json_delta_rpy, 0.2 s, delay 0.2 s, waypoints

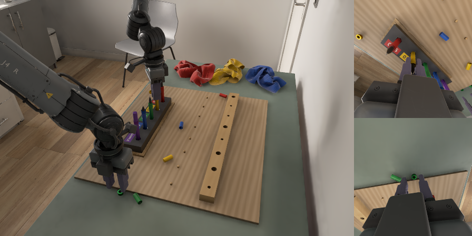R 89 -337 851, 0 0 -100, -100 0 0, 31. L 61 41 907, 0 0 -100, 56 -83 0, 14. Base. Camera 397 -755 1426, -25 77 -59, 95 30 -1

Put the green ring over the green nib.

{"right": {"position": {"x": -2.2, "y": 0.3, "z": -29.7}}, "left": {"position": {"x": 1.0, "y": 0.2, "z": -0.5}, "rotation": {"roll": 0.1, "pitch": 0.1, "yaw": -46.1}, "grip": 0.00}, "base": {"forward": -0.3, "left": -0.1, "turn_left": 0.0}}
